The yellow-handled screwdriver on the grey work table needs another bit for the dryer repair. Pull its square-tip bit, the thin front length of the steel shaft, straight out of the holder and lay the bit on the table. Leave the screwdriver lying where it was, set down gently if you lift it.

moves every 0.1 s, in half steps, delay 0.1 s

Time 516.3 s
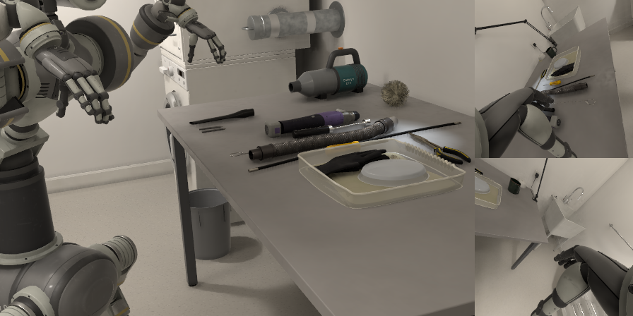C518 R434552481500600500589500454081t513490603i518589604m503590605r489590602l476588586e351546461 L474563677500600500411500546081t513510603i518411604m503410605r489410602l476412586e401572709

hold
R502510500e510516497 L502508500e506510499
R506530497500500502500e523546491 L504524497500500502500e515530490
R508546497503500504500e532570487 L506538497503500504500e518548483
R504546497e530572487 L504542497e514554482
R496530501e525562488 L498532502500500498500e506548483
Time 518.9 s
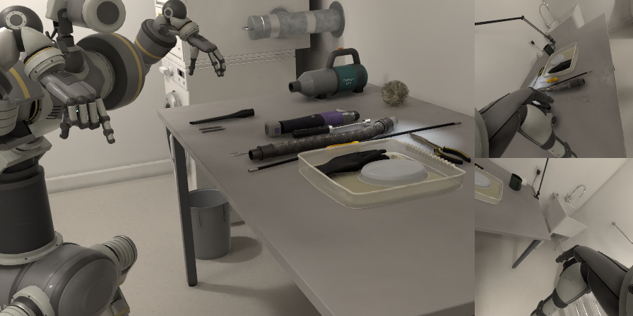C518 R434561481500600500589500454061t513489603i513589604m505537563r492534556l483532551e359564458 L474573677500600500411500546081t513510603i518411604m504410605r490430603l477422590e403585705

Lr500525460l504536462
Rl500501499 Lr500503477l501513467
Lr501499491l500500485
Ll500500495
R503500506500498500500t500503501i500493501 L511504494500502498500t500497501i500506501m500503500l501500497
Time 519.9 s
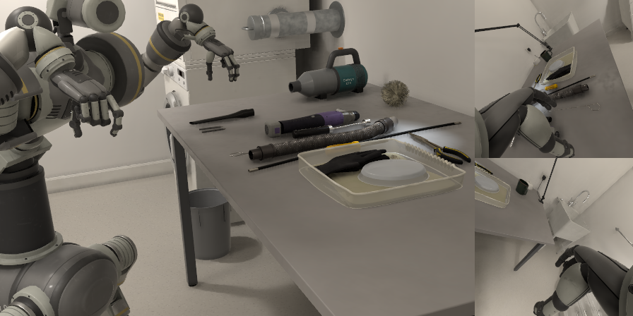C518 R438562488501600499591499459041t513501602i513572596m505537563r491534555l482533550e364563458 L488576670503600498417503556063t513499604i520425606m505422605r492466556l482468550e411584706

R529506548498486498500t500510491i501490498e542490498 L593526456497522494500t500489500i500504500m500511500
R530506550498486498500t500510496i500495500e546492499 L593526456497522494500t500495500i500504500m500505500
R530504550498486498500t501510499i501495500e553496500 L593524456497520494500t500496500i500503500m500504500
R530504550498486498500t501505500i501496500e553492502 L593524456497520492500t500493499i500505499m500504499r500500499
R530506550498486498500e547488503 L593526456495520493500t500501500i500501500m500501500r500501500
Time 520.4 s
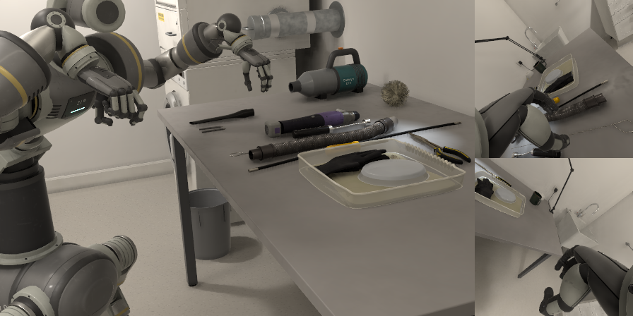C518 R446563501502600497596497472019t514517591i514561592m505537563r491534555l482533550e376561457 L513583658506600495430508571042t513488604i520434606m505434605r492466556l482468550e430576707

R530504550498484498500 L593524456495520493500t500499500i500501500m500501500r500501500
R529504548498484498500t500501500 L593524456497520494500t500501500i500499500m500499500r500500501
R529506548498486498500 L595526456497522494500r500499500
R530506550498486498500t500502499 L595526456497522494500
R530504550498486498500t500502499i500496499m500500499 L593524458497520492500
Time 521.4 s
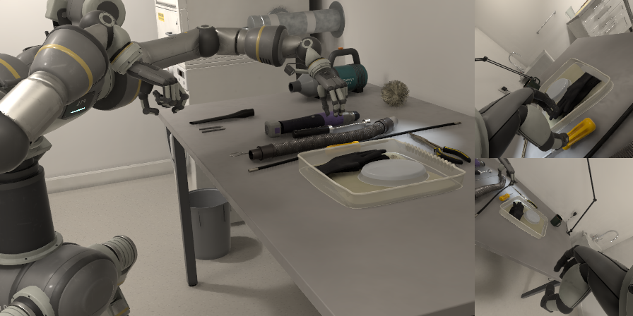C518 R463566527506600494600494499013t514521590i514558592m506537563r491534555l482533550e405557464 L562599634512598486463518591039t513486604i520435605m505434605r492466556l482468550e475551686

R522504537498488498500 L523568489
R519502530500490498500 L506550497500502498500
R514502526500492498500 L500524502
R509502519 L500506500
hold
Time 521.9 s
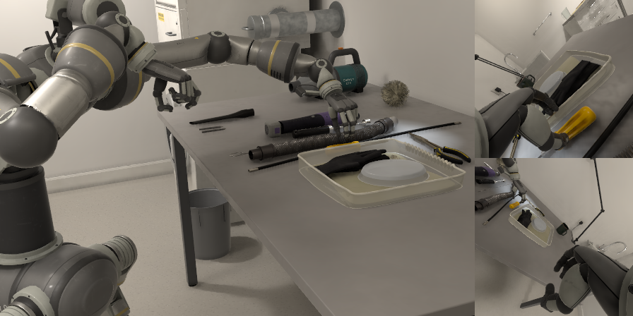C518 R468567536508599493599492508013t514521590i514557592m505537562r491534555l482533550e414557469 L567612632513598484467519592039t513486604i520435605m505434605r492466556l482468550e483555677

hold
hold
L500524498
L502546498t500499500i500501500m500501500
L503550495t500496500i500504500m500504500
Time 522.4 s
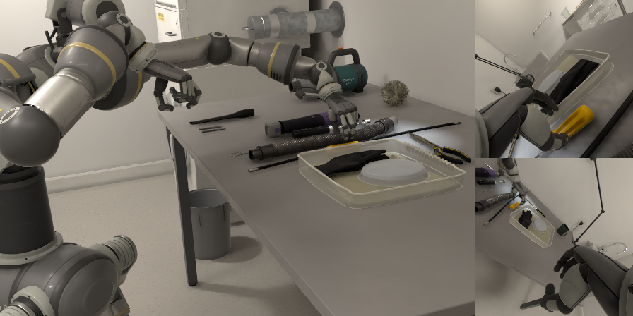C518 R468567537509599493599492508013t514521590i514557592m505537562r491534555l482533550e415557470 L567615632513598484467519592039t513486604i520435605m505434605r492466556l482468550e483555677

R502500500 L503540495
L501522496t500496500i500504500m500504500
Lt500496500i500504500m500504500
Li500504500m500504500
Lt500499500i500504500m500504500
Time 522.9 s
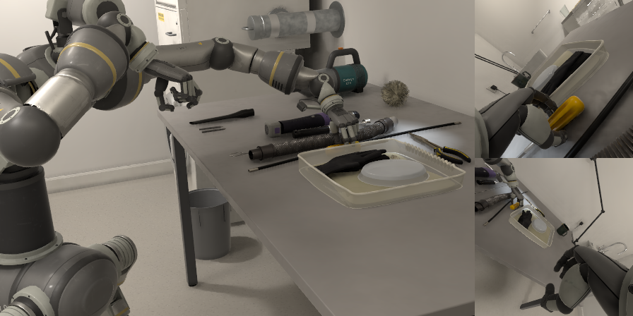C518 R468567537509599493599492508013t514521590i514557592m505537562r491534555l482533550e415557470 L568622631513598484467519592029t513482604i520441605m505440605r492466556l482468550e485559675

Li500499500m500499500
Lt500491498i500503499m500503499r500500499l500499499
Lt501482496i499507498m500507498r500500497l500500498
Lt502478493i499511497m499510496
R501500504500498500500 L500494500t502480494l501500498
R511504519498494498500 L500472500t502480494i499512497m499511496r500500498l501499498e493496509
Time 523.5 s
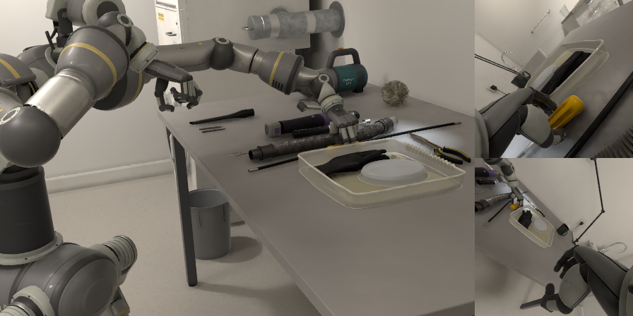C518 R468567537508599493599492508013t514521590i514557592m505537562r491534555l482533550e415557470 L568622631513598484467519592025t513479604i520442605m505442605r492466553l482467548e485559674

R522508539498488498500 L500446500r500500498e488490516
R530510556498484498500 L490420499500506500500r500500498l500500498e483476521
R538514565498482498500 L475406498500512498500i499511497r500500498l500500498e478470528
R539514573495480497500 L448420493501522496500
R542516577495478497500 L426446491501532496500r500500498l500500498
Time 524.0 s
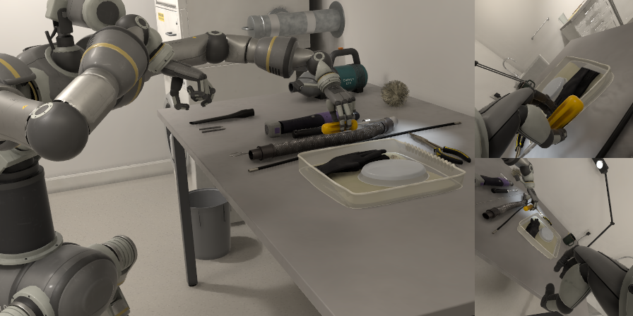C518 R476569550511599492597491521013t514521590i514557592m505537562r491534555l482533550e425557476 L564604631513598484473519594024t513479604i520443605m505442605r492466550l482467545e481555679

R544516576498478498500 L416472490501538496500
R541514575498478498500 L413488488501538496500
R541514575495478497500 L411496489501538496500t501479493r499499499l500499499
R541514575495478497500 L411498489499540494500
R541514575497478496500 L414500490499540494500
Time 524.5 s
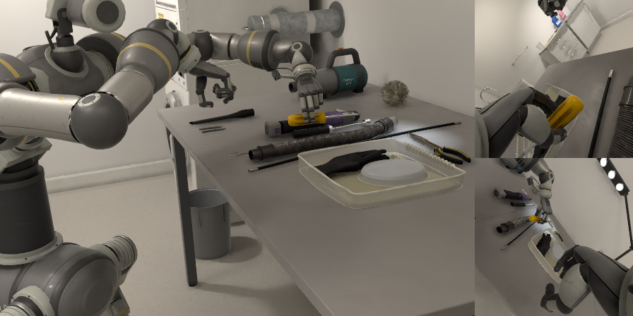C518 R488573570514598490591491541013t514521590i514557592m505537562r491534555l482533550e438558491 L541599628512597481507518598024t513479604i520443605m505442605r492466548l482466543e471554690

R541514575497478496500 L414498490501538496500
R541516575497478496500 L413498488501538496500r500499499l500499500
R541514575497478496500 L413500488501540496500
R541518575497478496500e527492559 L413500488501538496500
R543520573497478496500e520468554 L413500488501538496500
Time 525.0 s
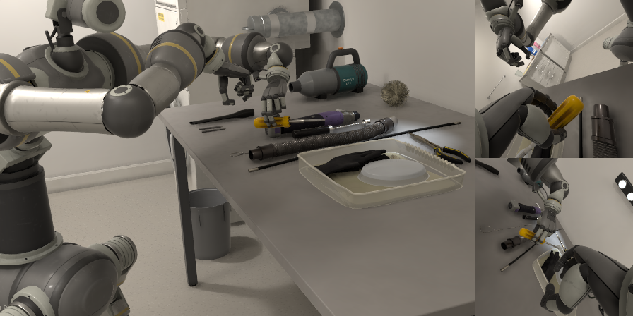C518 R499577591519598491580490559013t514521590i514557592m505537562r491534555l482533550e448558507 L517599625510597478543515589024t513479604i520443605m505442605r491464547l482465543e462558697

R540528565497480496500e515456548 L414498490501538494500
R536534555497484496500e511462545 L416496490501536496500
R527542532500490498500e506478529 L428500492502532498500
R518540510500496500500e501486510 L447500494500526498500
R508526499e500494502 L469500494500514498500
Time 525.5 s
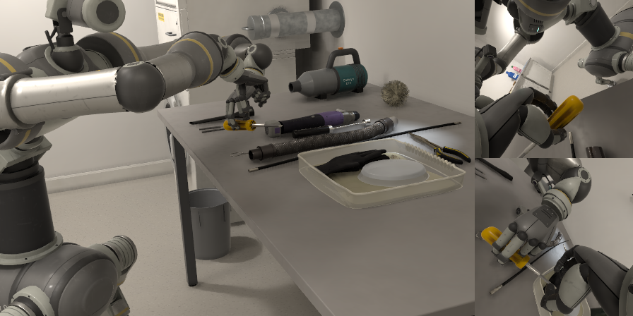C518 R509586604522597491570490570013t514521590i514557592m505537562r491534555l482533550e451550519 L496599623507597477569512571024t513479604i520443605m505442605r491464547l482465543e456560700

R502510500
L498498500
hold
hold
hold
R508518499502500502500
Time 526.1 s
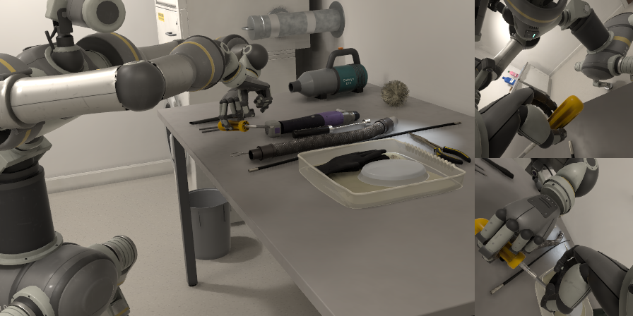C518 R509589604522597491570490570013t514521590i514557592m505537562r491534555l482533550e451549520 L493599622507597477572511568024t513479604i520443605m505442605r491464547l482465543e455561701

R516536498505498503500t500502500i500498500
R516542498t500505500i500495500
R510534499
R504518499i501495500
Ri501495500
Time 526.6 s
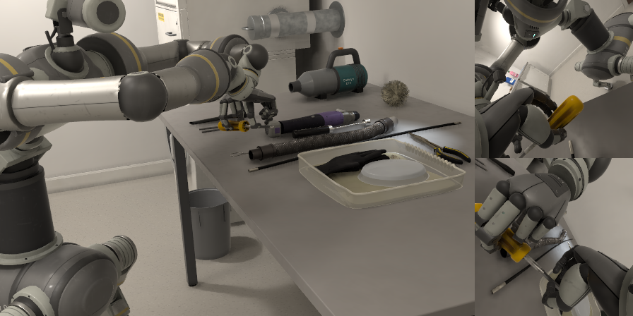C518 R512597604521598493570490571007t514525590i515553592m505537562r491534555l482533550e452554520 L493599622507597477572511568024t513479604i520443605m505442605r491464547l482465543e455561701

Rt501501500i501495500
R500500500t500502500i500495500
Rt500503500i500495500
Rt500503500i500495500
Rt500504500i501495499
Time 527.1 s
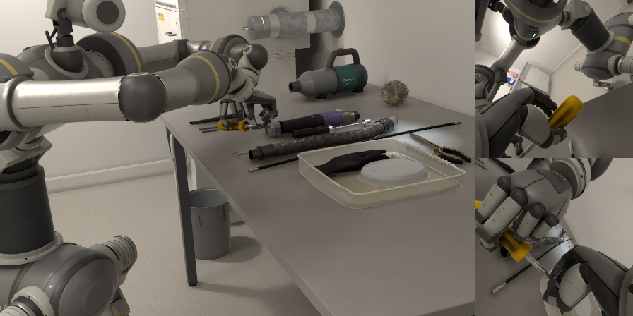C518 R512597604521598493570490571001t514528591i515546592m505537562r491534555l482533550e452555520 L493599622507597477572511568024t513479604i520443605m505442605r491464547l482465543e455561701

Rt500502500
Rt501504497i501496497m500500499r500500499
Rt501508494i501492494m500500497r500500497l500500498
Rt501512493i502489492
Rt501512494m500500497l501500498
R500500500t501512494i499489493m500500497r500500498l501501498
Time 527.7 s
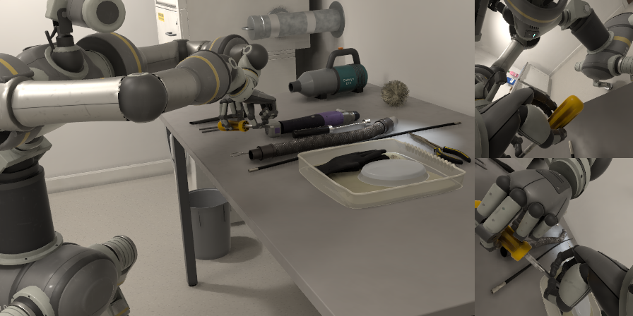C518 R512597604521598493570490571000t515530590i519544591m505537560r492534553l482533548e452555520 L493599622507597477572511568024t513479604i520443605m505442605r491464547l482465543e455561701

R503500495i501489493r500500498
R509498491m500500497r500500498l500500498
R514498486r500500498l500500498
R517496481
R519496479m500500498r500501498l500500498
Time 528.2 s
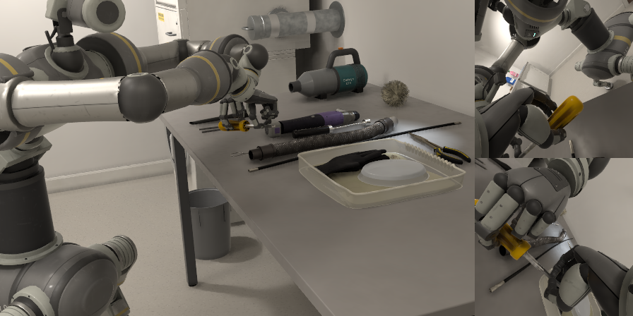C518 R514597602521598493570490571000t515531590i516544592m505537556r492534550l482534546e452555519 L493599622507597477572511568024t513479604i520443605m505442605r491464547l482465543e455561701

R523496478
R525496476
R523496476m500501499r500501499l500501499
R514498486
hold
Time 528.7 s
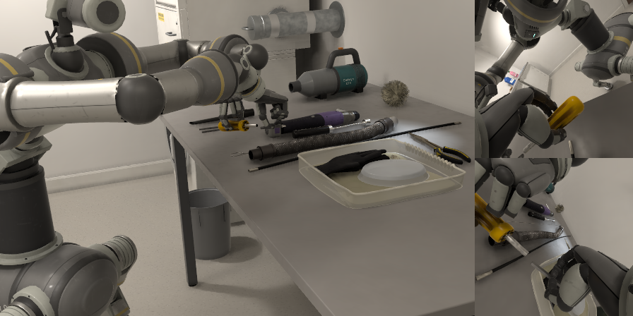C518 R520596596521598493570490571000t514531590i516543592m505537554r492535548l482534544e451555517 L493599622507597477572511568024t512479604i520443605m505442605r491464547l482465543e455561701

R500500500
Rt502512494r500501499
R497500496 L504500499
R492500487501502506500 L521500503500492502500
R486500476504504512500 L543498506501480504500
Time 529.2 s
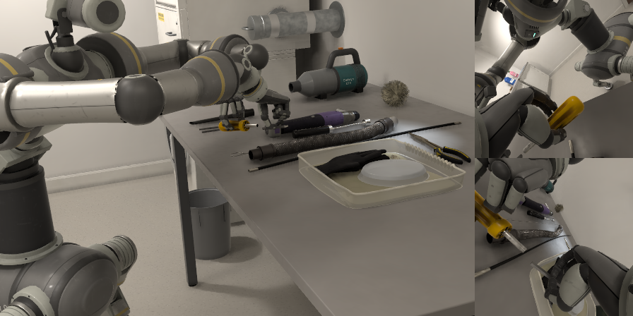C518 R520596595520598493570490571000t514531590i516543592m505538553r492536547l482535543e451555517 L494599622507597477572511569024t512479604i520443605m505442605r491464547l482465543e455561701

R483506464506504515500 L564498507499472504500
R477516457506504515500 L576498507499466504500i498512497m501510497
R478536461506504515500 L580498508499464506500
R483556470504504514500 L582498510499464506500
R491568481 L583498512499464504500
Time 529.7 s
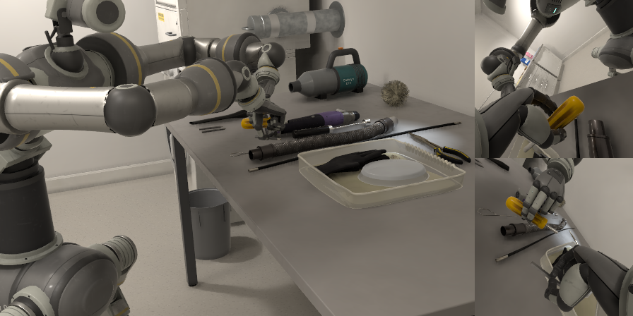C518 R514602586507600498574496568000t514531590i516543592m505538553r492536547l482535543e448558508 L513599624508597478549516586024t512479604i519443605m506442605r491464547l482465543e460559698

R496570488501502504500 L582498510499462504500
R497568496 L582498510499462504500
R498566500 L582498510499464506500
R498558502 L582498510499464506500
R500548500 L582498508499462504500t503479494m499510496
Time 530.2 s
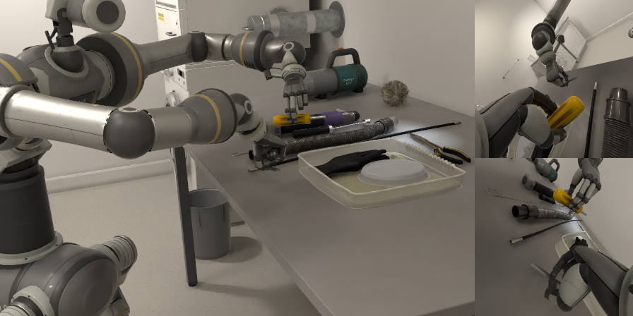C518 R513620584504600498575498567000t514531590i516544592m505538553r492536547l482535543e447568507 L535598627510597480516519597024t512479604i519443605m506442605r491464547l482465543e467555693

R500534500 L582498510499462504500
R500522500 L582500510501464506500e535494466
R500512500 L582504510501464506500
R500508500 L578514511499464504500
L564538511498468502500
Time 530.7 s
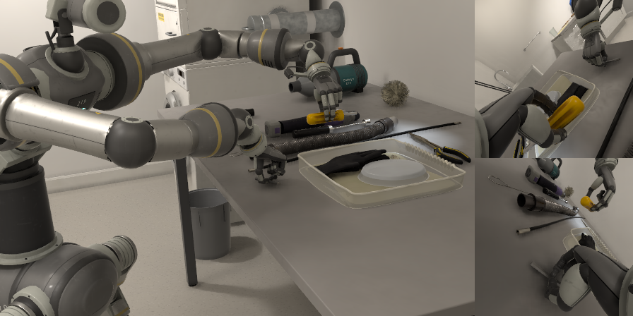C518 R513627584504600498575498567000t514531590i516544592m505538553r492536547l482535543e447573508 L558599630511598483481519596024t513480604i519443605m506443605r491464547l482465543e477552684

L548566511500476502500
R500502500 L527586508500486502500
L510588503
L502566498
Rt503511494 L501542496
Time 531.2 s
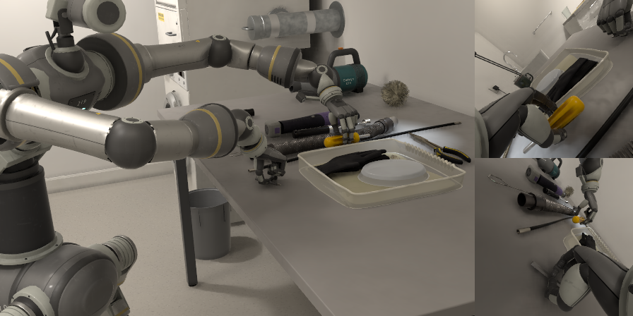C518 R513627584504600498575498567000t514531590i516544592m505538553r492536547l482535543e447573508 L567618632511598484466519592024t513480604i519443605m506443605r491464547l482465543e483557677

L501522496
L500512498
hold
hold
hold
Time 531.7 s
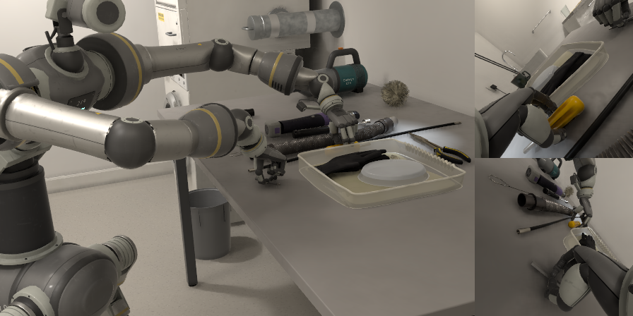C518 R513627584504600498575498567000t514531590i516544592m505538553r492536547l482535543e447573508 L567623631512598484466519592024t513480604i519443605m506443605r491464547l482465543e485560675

hold
Rt502506497i501494496 L500502500t501489498i499506499m499505499
Rt499500500i500499500 Lt500501500i500501500m500501500
Rt500499500i500501500 Li500499500m500499500
hold
Rt500499500i500501500 Lt500501500i500499500m500499500
